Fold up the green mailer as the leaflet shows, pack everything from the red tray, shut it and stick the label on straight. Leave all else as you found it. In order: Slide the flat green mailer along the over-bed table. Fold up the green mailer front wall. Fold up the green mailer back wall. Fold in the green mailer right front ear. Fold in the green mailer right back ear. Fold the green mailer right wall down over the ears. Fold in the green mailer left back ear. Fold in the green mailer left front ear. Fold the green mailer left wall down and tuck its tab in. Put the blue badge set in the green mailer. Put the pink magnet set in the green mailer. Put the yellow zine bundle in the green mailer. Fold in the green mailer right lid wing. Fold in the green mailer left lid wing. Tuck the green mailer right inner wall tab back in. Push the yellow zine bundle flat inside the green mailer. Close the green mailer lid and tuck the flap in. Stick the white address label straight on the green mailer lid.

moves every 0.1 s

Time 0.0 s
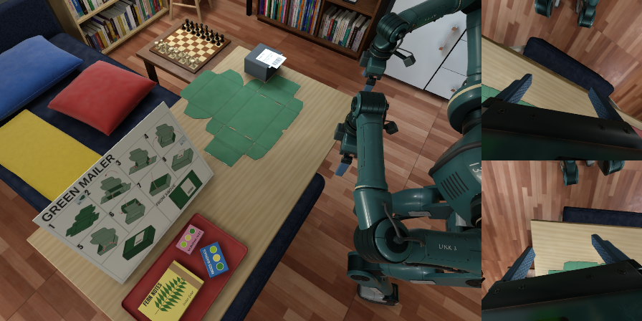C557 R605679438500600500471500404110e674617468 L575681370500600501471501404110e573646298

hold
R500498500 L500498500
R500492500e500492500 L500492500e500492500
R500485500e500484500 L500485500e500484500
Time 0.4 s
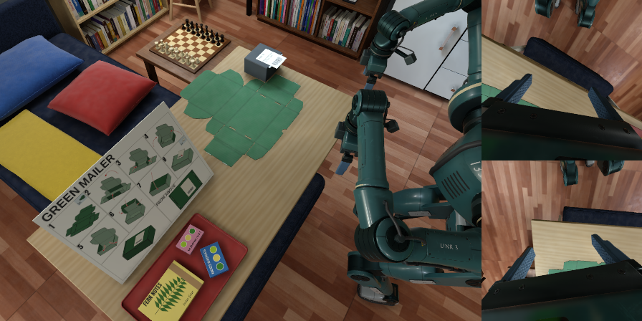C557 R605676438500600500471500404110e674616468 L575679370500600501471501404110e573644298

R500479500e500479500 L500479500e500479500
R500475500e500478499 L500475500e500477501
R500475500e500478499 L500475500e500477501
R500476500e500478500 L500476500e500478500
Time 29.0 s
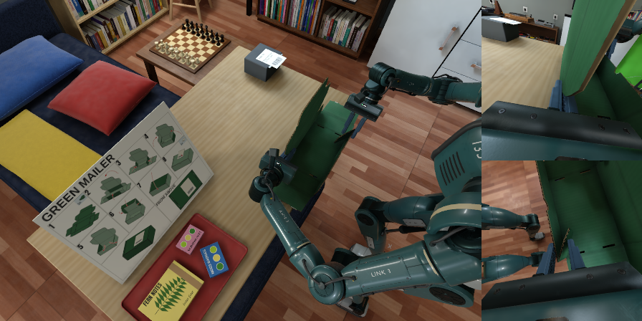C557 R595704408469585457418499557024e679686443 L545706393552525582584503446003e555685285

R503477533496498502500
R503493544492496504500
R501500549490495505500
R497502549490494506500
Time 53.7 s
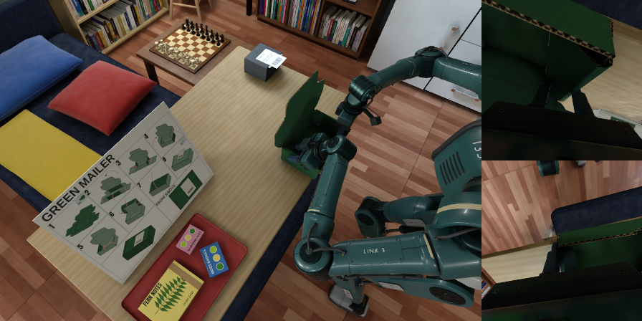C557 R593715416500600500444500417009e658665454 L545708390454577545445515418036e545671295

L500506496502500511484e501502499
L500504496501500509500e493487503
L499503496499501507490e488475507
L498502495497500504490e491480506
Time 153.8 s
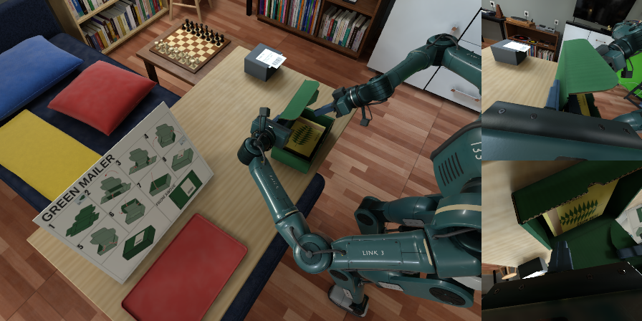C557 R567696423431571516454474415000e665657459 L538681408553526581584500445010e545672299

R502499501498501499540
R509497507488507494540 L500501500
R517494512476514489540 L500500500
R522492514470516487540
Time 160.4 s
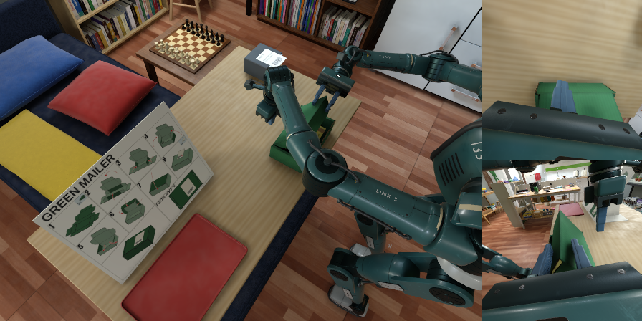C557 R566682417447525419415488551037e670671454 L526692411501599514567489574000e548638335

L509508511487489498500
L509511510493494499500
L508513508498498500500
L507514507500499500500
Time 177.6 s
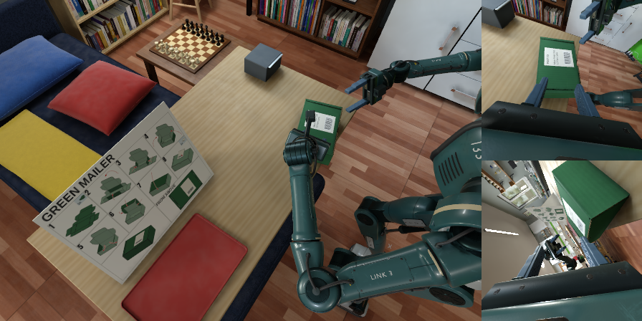C557 R593688429415517451529594482070e712659452 L558684392537562570588500453048e545669281

L508513542500493500460
L508513543500493500461
L507513543500493500500
L506514542500493500500
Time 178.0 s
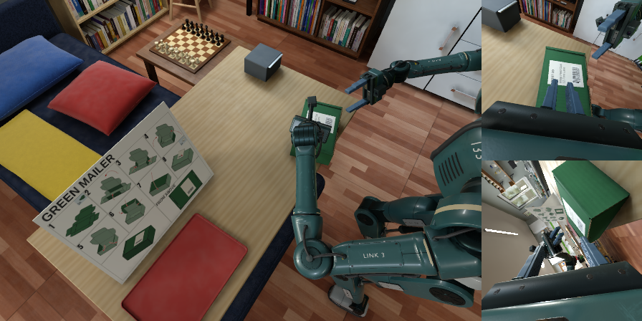C557 R593688429415517451529594483070e712659452 L561690410531562572592499462012e546673297

L504519540500493500500
L502523535500493501500
L501523521
L500519507
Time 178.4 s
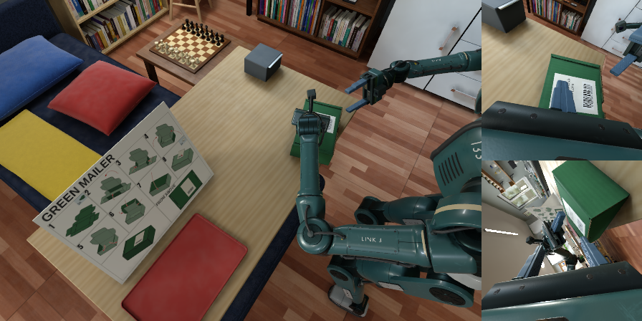C557 R593688429415517451529594482070e712659452 L563697424524562575595500469000e550676309

L499511500
hold
L502499498
L507493497
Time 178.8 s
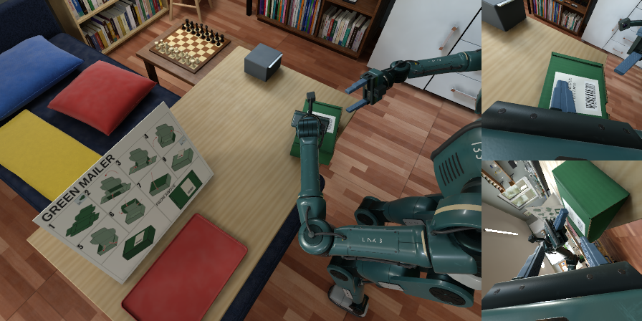C557 R593688429415517451529594483070e712659452 L563700424524562575595500470000e550677309

L516492494500500500500
L523497492
L517506494
L505511498
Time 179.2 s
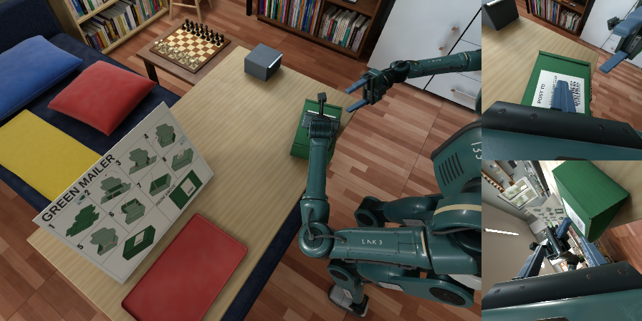C557 R593688429415517451529594482070e712659452 L571699422524562575595500470000e551678307

L500509500
L500502500
L503497499
L508491497
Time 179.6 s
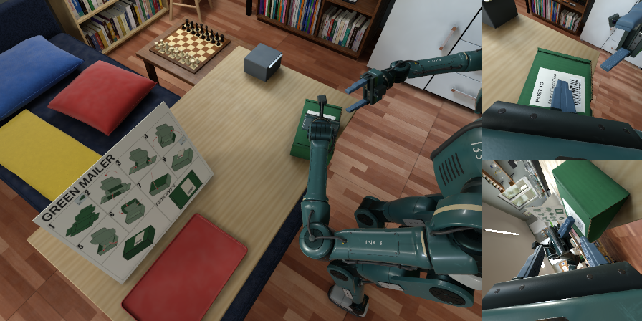C557 R593688429415517451529594483070e712659452 L571700422524561575595500470000e551679307

L517491494
L523498492
L517507495
L506511499
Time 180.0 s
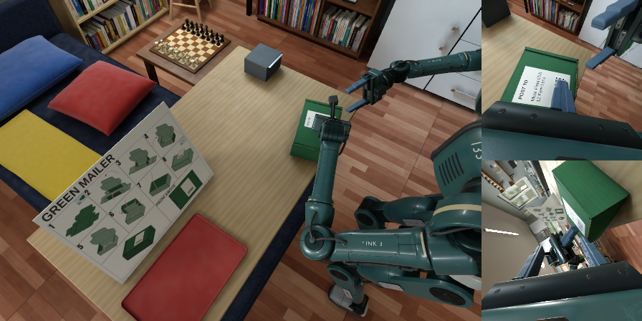C557 R593688429415517451529594483070e712659452 L579699419524562575595500470000e552680306

L501508500
L500502500
L500494498
L501488497
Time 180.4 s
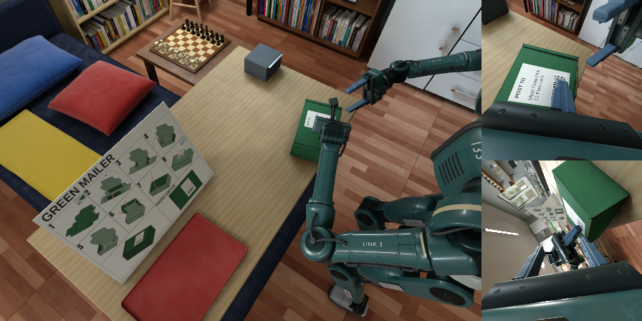C557 R593688429415517451529594483070e712659452 L579701419524562575595500470000e552681306

L501489499
hold
hold
L500500500
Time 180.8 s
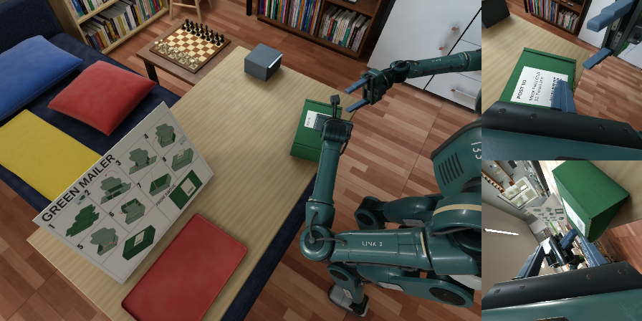C557 R593688429415517451529594482070e712659452 L579697419524562575595500470000e552680306

L502499497
L509495483497502501500
L516492468493504503500
L516495460491505504500
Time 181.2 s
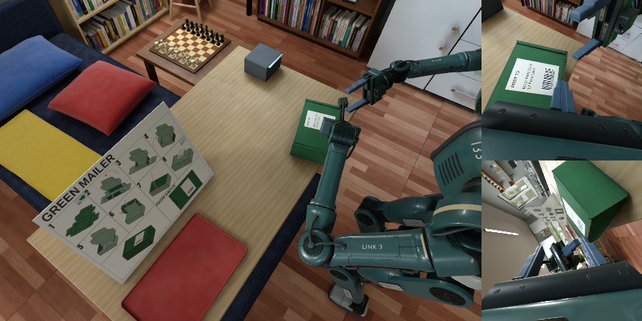C557 R593688429415517451529594483070e712659452 L584695409525567570594501466000e550678303

L512502458490505503500
L506513461491505503500
L501524466492505503500
L499535482495504502500
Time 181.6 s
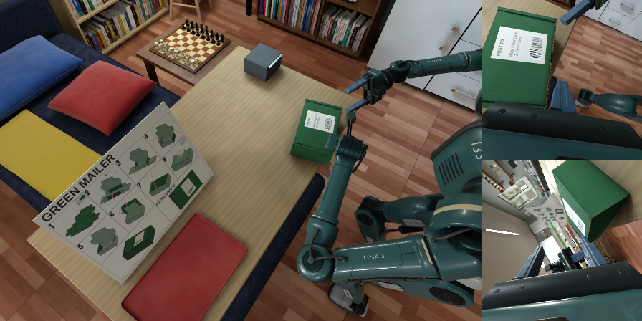C557 R593688429415517451529594483070e712659452 L586702394526576560591500460000e548676293

L498538498
L496526506499501500500
L492509507500502500500
L487500509500504500500
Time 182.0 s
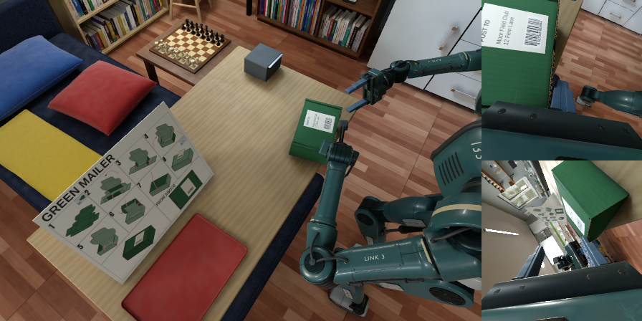C557 R593688429415517451529594482070e712659452 L583711396528577558590500457000e550679292

L484499511500506500500
L483500512500508500500
L483500512500508500500
L484500512500508500500
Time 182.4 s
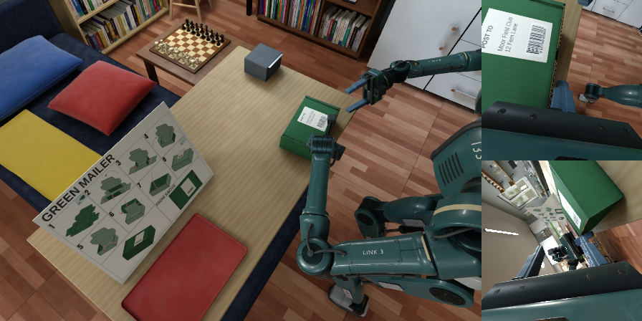C557 R593688429415517451529594483070e712659452 L576711401534577554585500447000e548676297

L486500510500507500500
L491500506500504500500
L497499501
L504498496
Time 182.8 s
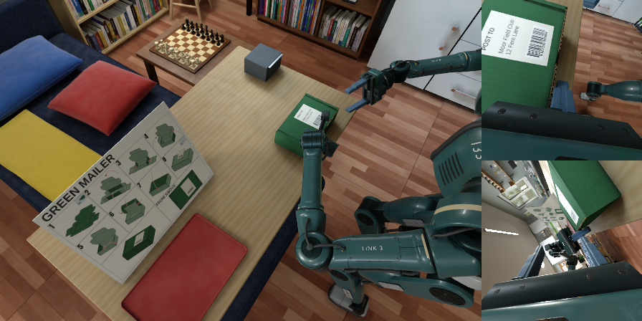C557 R593688429415517451529594483070e712659452 L573711403537577553582500442000e548675300

L508494490500500500540
L506482480500500500540
L501469472500500500540
L496464468500500500540
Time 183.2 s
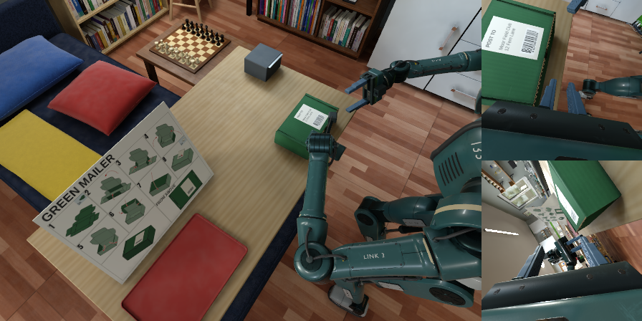C557 R593688429415517451529594483070e712659452 L575701394537576553582500443026e545672293

L493465466499500500540
L488470463499500500539
L484474462
L482476461
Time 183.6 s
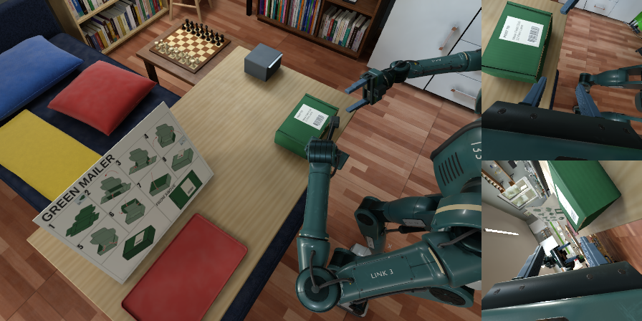C557 R593688429415517451529594482070e712659452 L569688378536577553582500443062e543665278

L484478463
L490486477
hold
L500500500
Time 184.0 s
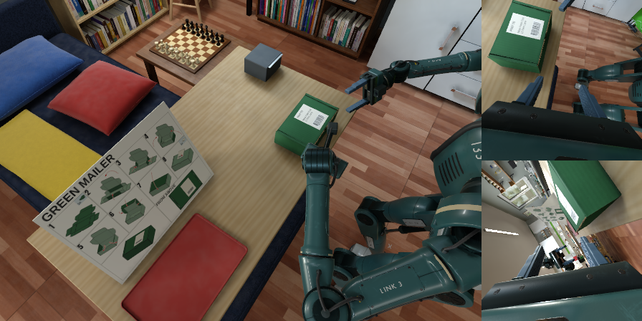C557 R593688429415517451529594482070e712659452 L566683370536577553582500443070e544660268

hold
hold
hold
hold
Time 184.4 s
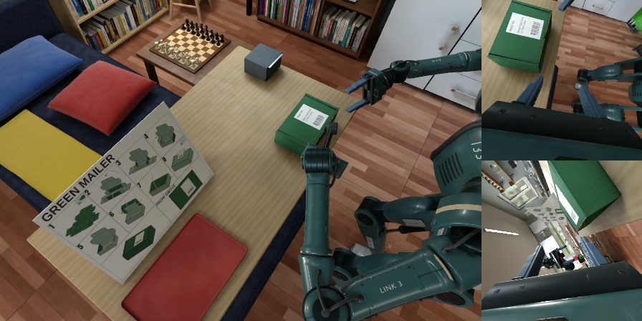C557 R593688429415517451529594482070e712659452 L566683370537577552582500443070e544660268

hold
hold
hold
hold
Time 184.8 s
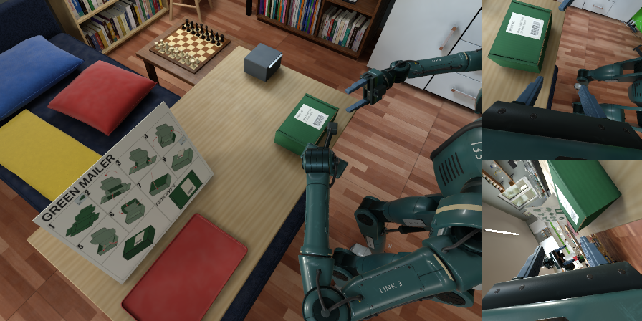C557 R593688429415517451529594482070e712659452 L566683370537577552582500443070e544660268

done
